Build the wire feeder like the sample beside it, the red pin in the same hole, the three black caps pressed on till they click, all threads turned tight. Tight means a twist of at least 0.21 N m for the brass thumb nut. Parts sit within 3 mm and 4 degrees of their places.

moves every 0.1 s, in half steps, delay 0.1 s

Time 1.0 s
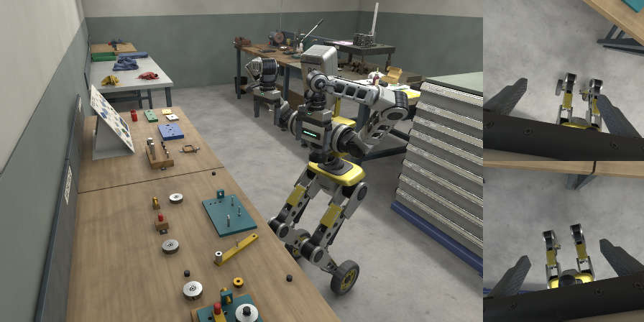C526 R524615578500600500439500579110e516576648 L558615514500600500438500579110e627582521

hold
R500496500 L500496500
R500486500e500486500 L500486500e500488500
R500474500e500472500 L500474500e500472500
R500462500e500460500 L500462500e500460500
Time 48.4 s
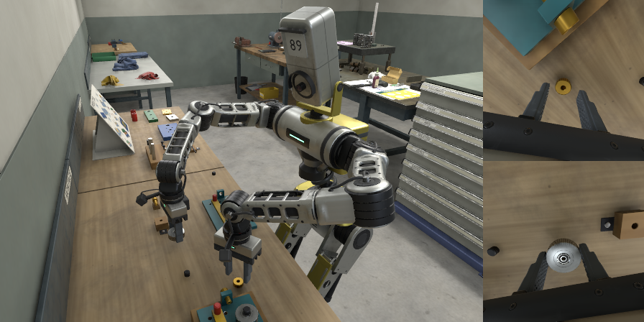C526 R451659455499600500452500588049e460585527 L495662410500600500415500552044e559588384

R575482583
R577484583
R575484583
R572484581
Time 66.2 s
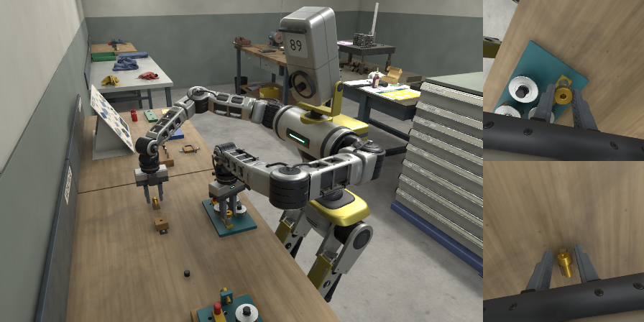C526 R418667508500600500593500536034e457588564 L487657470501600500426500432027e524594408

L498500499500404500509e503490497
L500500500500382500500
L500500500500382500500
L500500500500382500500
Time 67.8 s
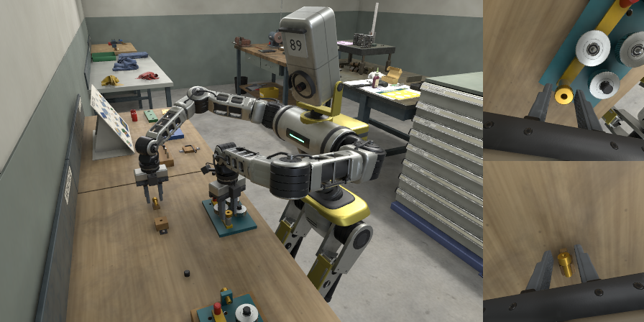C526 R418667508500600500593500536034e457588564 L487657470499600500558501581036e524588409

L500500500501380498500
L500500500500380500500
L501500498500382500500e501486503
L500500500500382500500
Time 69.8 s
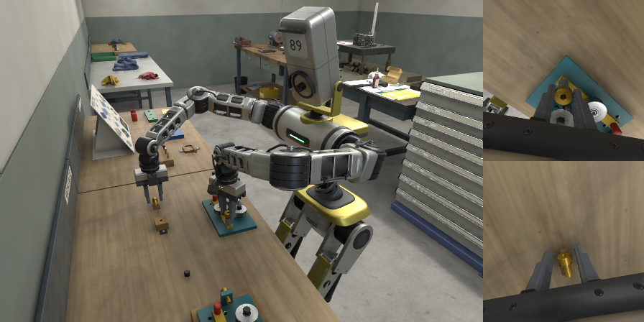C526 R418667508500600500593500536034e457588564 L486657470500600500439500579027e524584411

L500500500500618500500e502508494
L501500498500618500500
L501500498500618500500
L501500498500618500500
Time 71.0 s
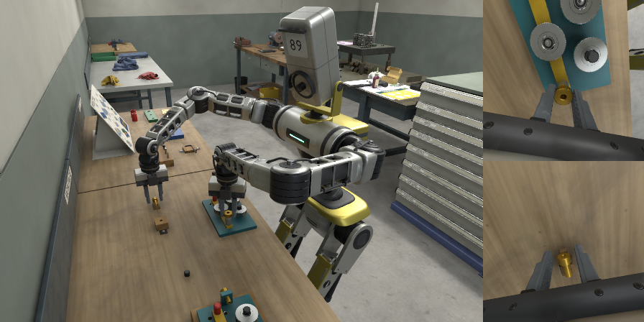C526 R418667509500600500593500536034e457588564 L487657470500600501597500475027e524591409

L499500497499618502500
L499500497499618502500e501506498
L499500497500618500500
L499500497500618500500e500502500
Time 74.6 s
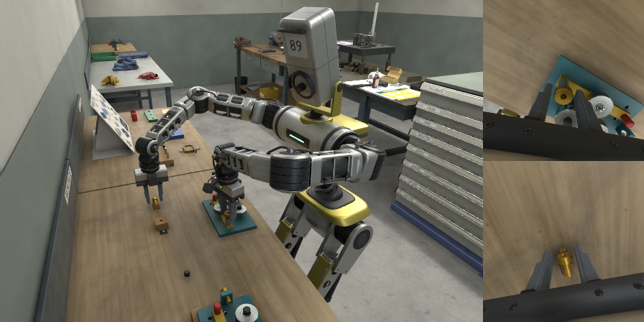C526 R418667508500600500593500536034e457588564 L487657470500600500430500571036e524585410

L500500500500382500500
L500500500500390500500
L500500500500430500500
L500500500500472500500
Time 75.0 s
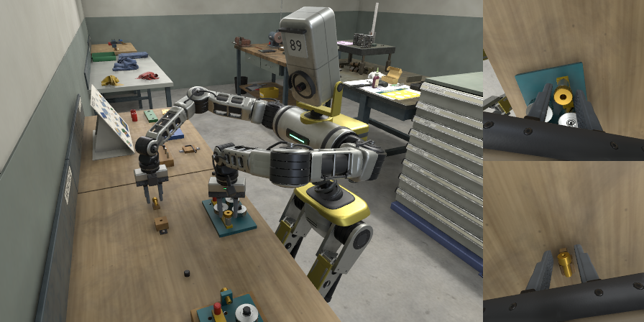C526 R418667508500600500593500536034e457588564 L487657470500600500400500499036e524582411

hold
hold
L500500500500550500464e500500500
L500500500500596500500
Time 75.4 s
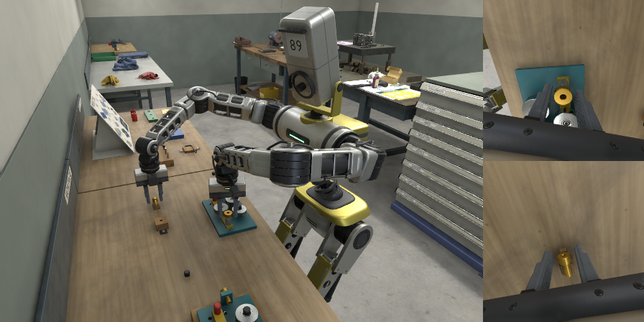C526 R418667508500600500593500536034e457588564 L487657470500600500400500506036e524582411

L500500500500616500500
L500500500500618500500e499512496
L500500500500620500500
L500500500500618500500
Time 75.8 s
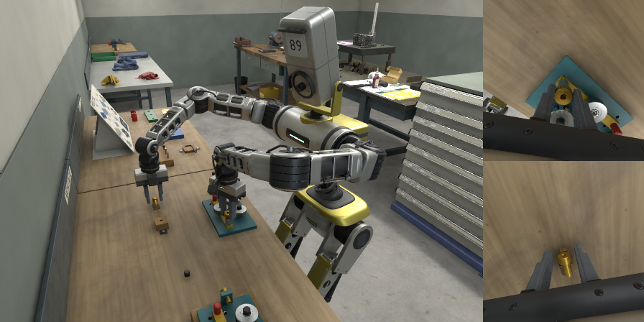C526 R418667508500600500593500536034e457588564 L487657470500600500431500572027e524584411

L500500500500618500500e502508494
L501500498500618500500
L501500498500618500500
L501500498500618500500
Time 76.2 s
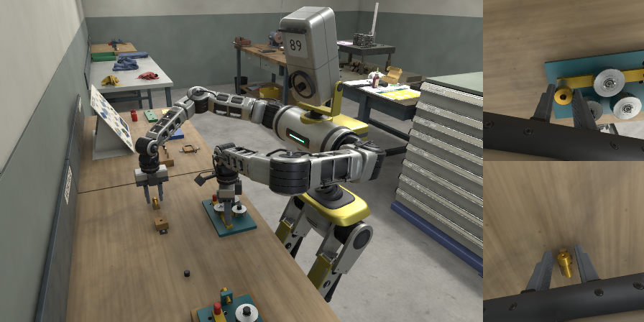C526 R418667508500600500593500536034e457588564 L486657470500600500510500600027e524587410

L501500498500618500500e501508496
L501500498500618500500
L501500498500618500500
L501500498500618500500e501506498
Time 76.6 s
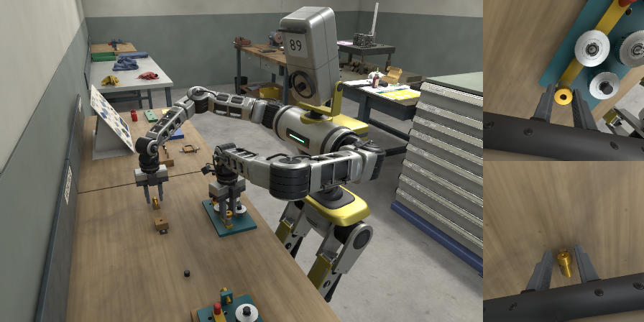C526 R418667508500600500593500536034e457588564 L487657470499600500582500557027e524589409

L501500498500618500500
L499500497500618500500
L499500497500618500500e501506498
L499500497500618500500
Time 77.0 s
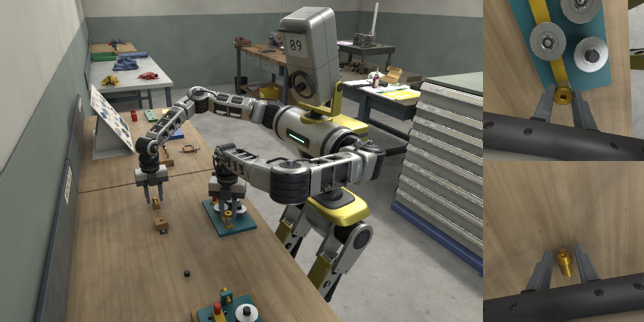C526 R418667508500600500593500536034e457588564 L487657470500600501594500465027e524592409

L499500497500618500500
L499500497500618500500e501504498
L499500497499618502500
L499500497499618502500
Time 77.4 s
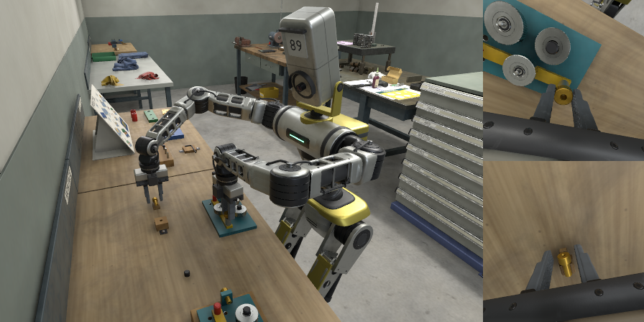C526 R418667508500600500593500536034e457588564 L487657470500600501534500406027e524593408

L499500497499618502500e500502500
L499500497500618500500
L498500499500618500500
L498500499500610500500
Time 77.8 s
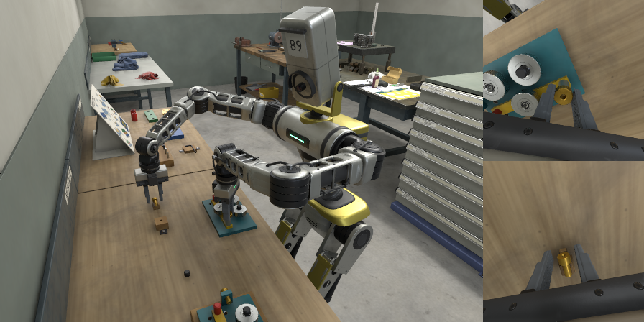C526 R418667508500600500593500536034e457588564 L487657470501600500451500413027e524594408

L498500499500572500500
hold
hold
hold
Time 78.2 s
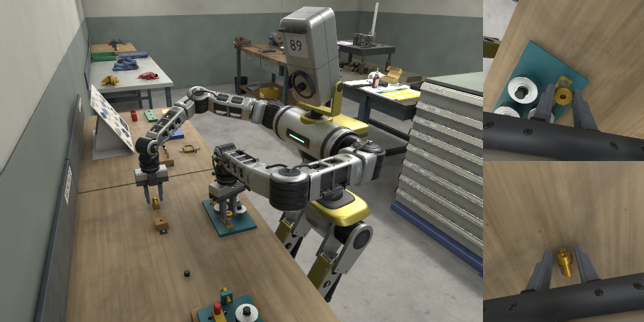C526 R418667508500600500593500536034e457588564 L487657470501600500426500432027e524595408

L498500499500452500510e499492502
L498500499500404500509
L500500500500382500500
L502500501500382500500e499494502
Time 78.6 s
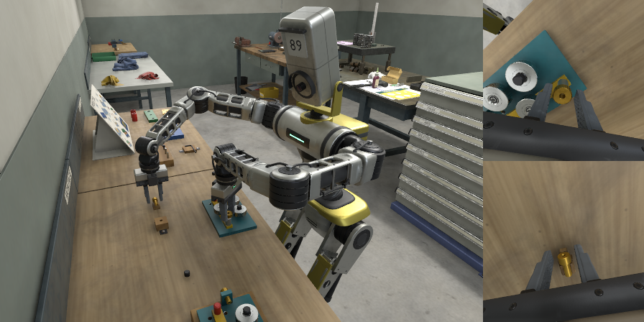C526 R418667508500600500593500536034e457588564 L486657470501600500462500407036e524594408

L500500500500382500500
L499500502500382500500e499490504
L500502500500382500500
L500500500500382500500
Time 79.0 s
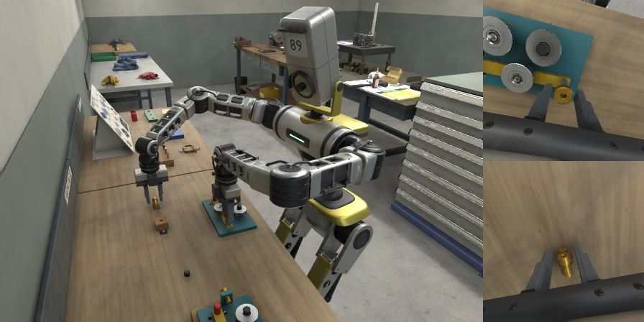C526 R418667508500600500593500536034e457588564 L487658470500600500555500416036e524593408

L500500500500382500500e499492502
L500500500500382500500
L500500500500382500500
L500500500500382500500e499492504
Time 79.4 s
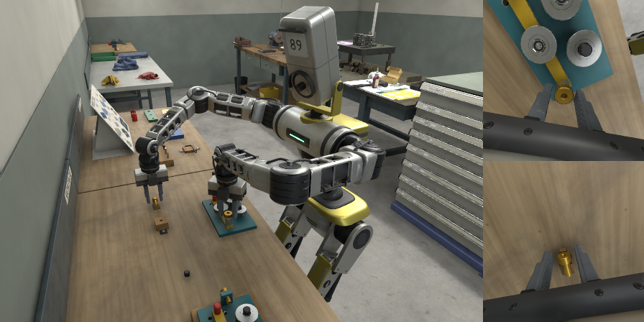C526 R418667508500600500593500536034e457588564 L487657470500600500597500477036e524592409

L500500500500382500500
L500500500500382500500e498488506
L502500501500382500500
L500498500500382500500
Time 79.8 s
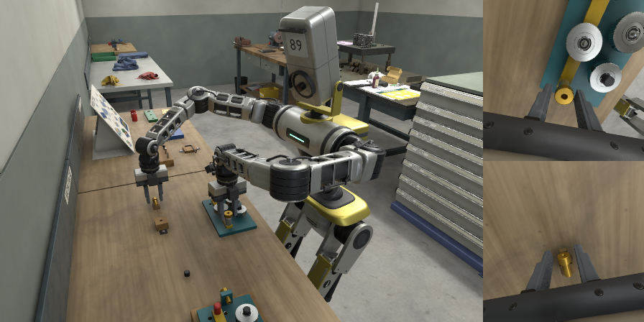C526 R418667508500600500593500536034e457588564 L486658470499600500581501559036e524590409

L500500500500382500500e502488501
L500500500500382500500
L500500500500382500500
L500500500500382500500e502486501
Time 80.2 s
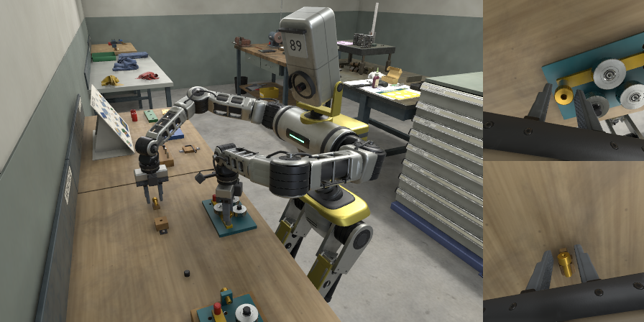C526 R418667508500600500593500536034e457588564 L487657470500600499498501600036e524587410

L500500500500382500500
L500500500500382500500
L500500500502382501500e501488503
L500500500502382501500
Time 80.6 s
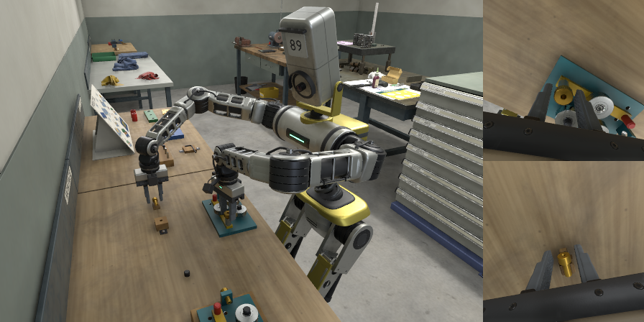C526 R418667508500600500593500536034e457588564 L487658470500600499430501571036e524586410

L500500500500382500500
L500500500500390500500e500486506
L500500500500430500500
L502500501500472500500
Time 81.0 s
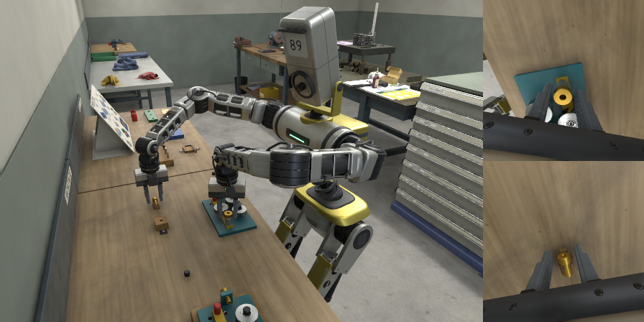C526 R418667508500600500593500536034e457588564 L486657470500600500400500499036e524583411

L500500500
hold
L500500500500510500464
L500500500500550500500
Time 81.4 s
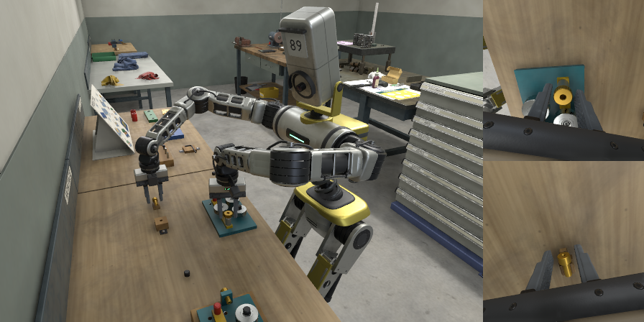C526 R418667508500600500593500536034e457588564 L487658470500600500400500496031e524582411

L500500500500592500500
L500500500500614500500e499510497
L500500500500620500500
L500500500500620500500
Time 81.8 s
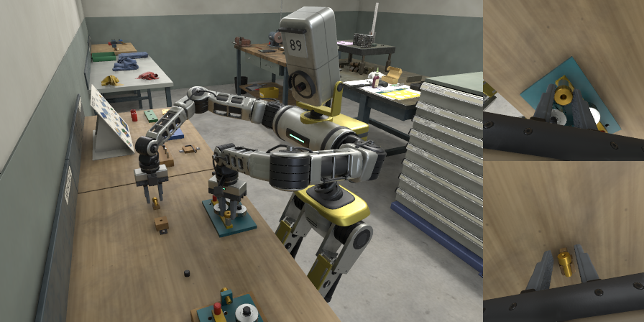C526 R418667508500600500593500536034e457588564 L487658470500600500424500565027e524585411

L500500500500620500500
L501500498500620500500e501508496
L501500498500620500500
L501500498500620500500
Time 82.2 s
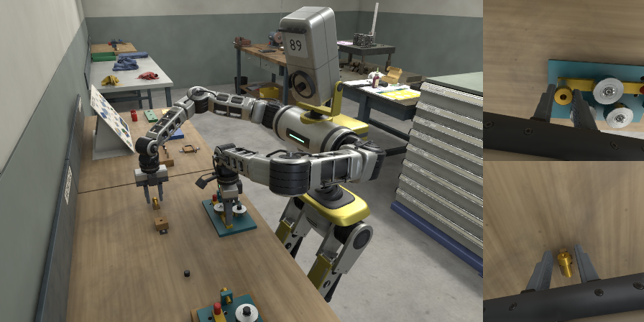C526 R418667508500600500593500536034e457588564 L487658470500600500502500600027e524587410

L501498498500620500500e501508496
L501498498500620500500
L501498498500620500500
L501498498500620500500e501506498
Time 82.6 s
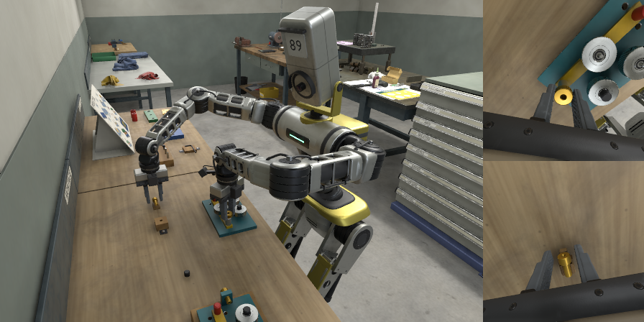C526 R418667508500600500593500536034e457588564 L487658470500600500578500563027e524590409

L501498498500620500500
L501498498500620500500
L499498497500620500500e501504498
L499498497500618500500
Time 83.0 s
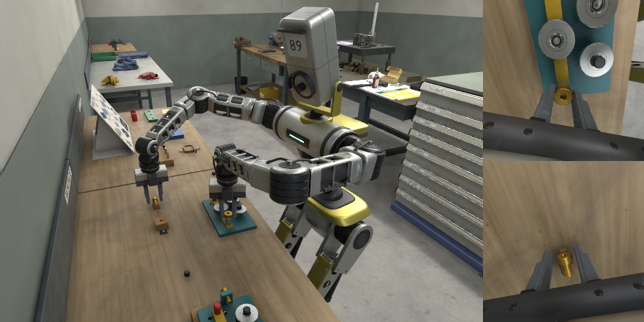C526 R418667508500600500593500536034e457588564 L487658470500600501598500481027e524592409

L499498497499618502500
L499498497499620502500e501506498
L502498501500624500500
L502500501500622500500e501504498
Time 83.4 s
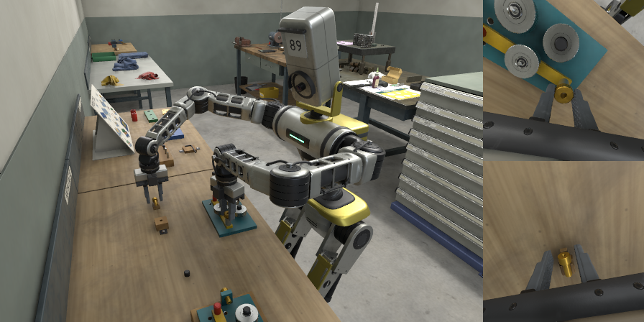C526 R418667508500600500593500536034e457588564 L486657470500600501549500413028e524593408

L502500501500614500500
L501500498500574500500
hold
hold
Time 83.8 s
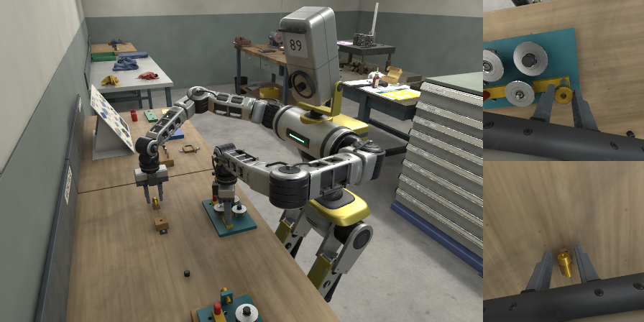C526 R418667508500600500593500536034e457588564 L487657470500600501497501400027e524594408

hold
L501500498500544500500
L501500498500588500500e500500500
L501500498500608500500
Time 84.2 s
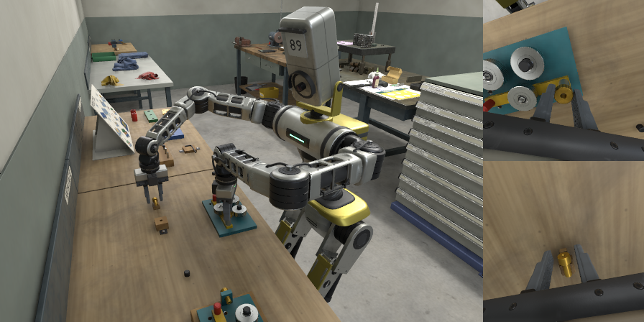C526 R418667508500600500593500536034e457588564 L487657470500600501477501403027e524594408

L501500498500604500500
L499500497500568500500
hold
hold
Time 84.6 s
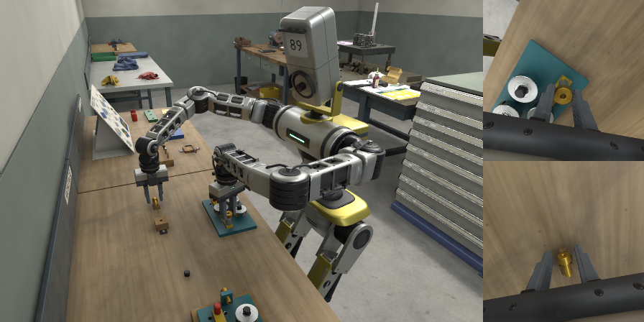C526 R418667508500600500593500536034e457588564 L487657470501600500427501432027e524595408

hold
R500500500500500500465 L498500499500500500510
L498500499500500500509
hold
hold
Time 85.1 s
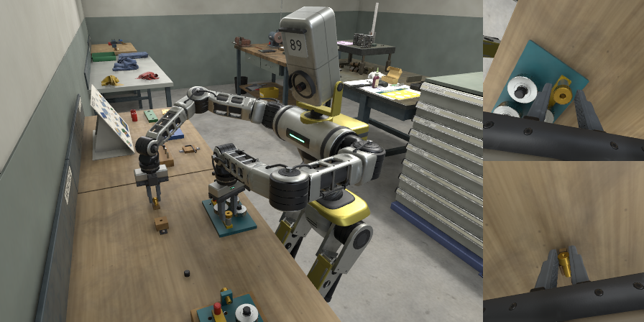C526 R418667508500600500593500536018e457588564 L487657470501600500427501432036e524595408

R500492500 L500492500
R502476501 L500476500
R517466506 L495460490500490500500e509472492
R544466513 L486452472500472500500
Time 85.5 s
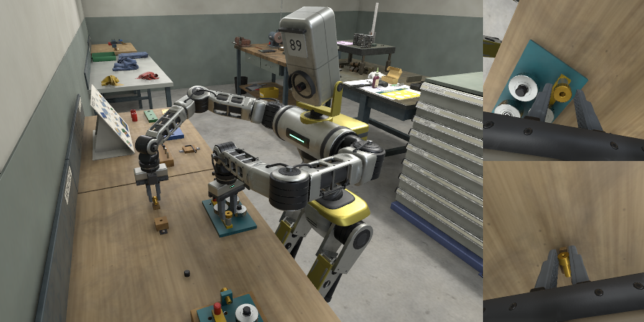C526 R418664508500600500593500536018e457586566 L486654470501600500427501432036e524592408

R573472523 L474466451500452500496
R594478528 L463496435500436500500
R604482531e526498568 L458518425500426500500
R605484532e527504564 L457528422500424500500
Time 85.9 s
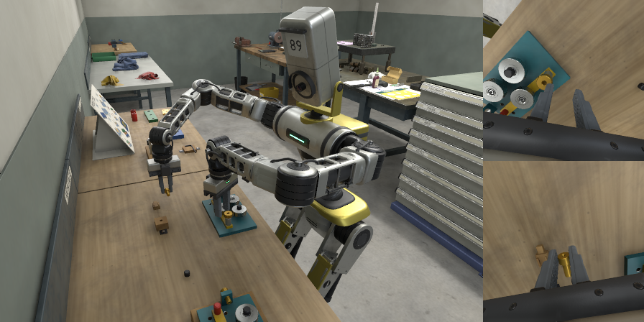C526 R434659513499600500593501536018e462583579 L480650458501600501458501409032e528591403

R605484532 L457528422497424501500
R607484532 L457528422497424501500e510508489
R606484530 L456528424500424500500
R604486531 L456528424500424500500
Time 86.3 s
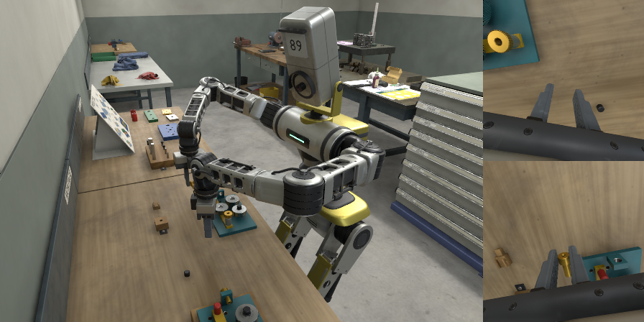C526 R454655519499600499593501536018e467584589 L472655444500600500506500400032e530593401

R587504525 L459530423500424500500
R559532518 L459528423497424501500
R533550509 L464526433497434501500e491510508
R511548504e493526496 L470518452500450500500
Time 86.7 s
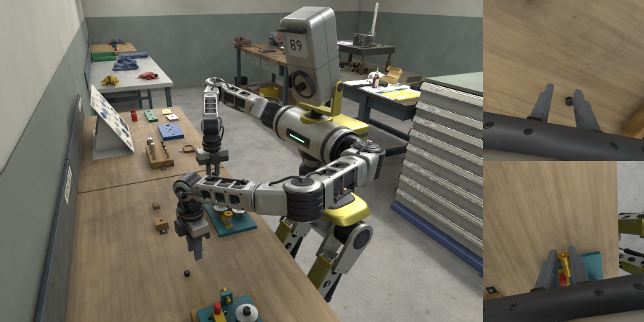C526 R473658525500600500593500536018e470587595 L463662425500600500564500423032e530598401

R502534501 L482510471500470500500
L494504487
hold
hold
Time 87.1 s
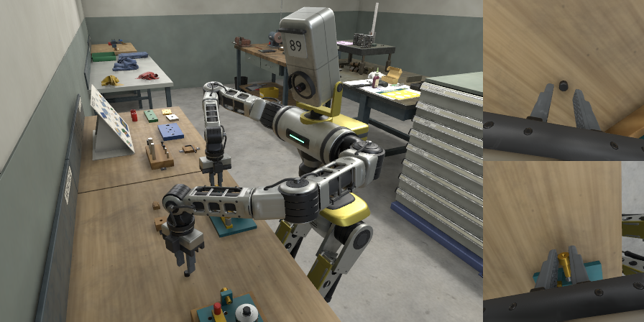C526 R473664525500600500593500536018e469590595 L459664420501600500577500436032e529599402

R500500500
R501500498500498500500 L500502500
R502500494 L500506500
R503498491 L502512501
R504498489 L501512503
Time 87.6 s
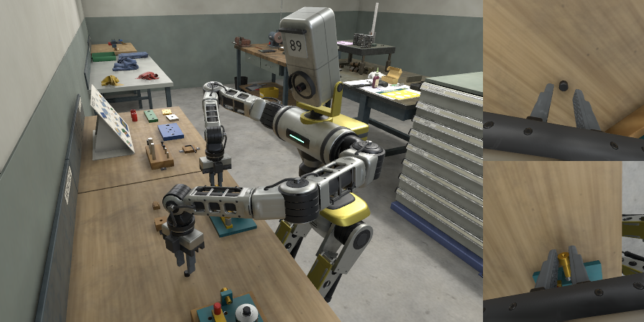C526 R474664525500600500593500537018e469590594 L459664420500600500577500436032e529599402

R506500489 L500512500
R506500489 L500512500
R504500489 L500512500
R504500489 L500512500
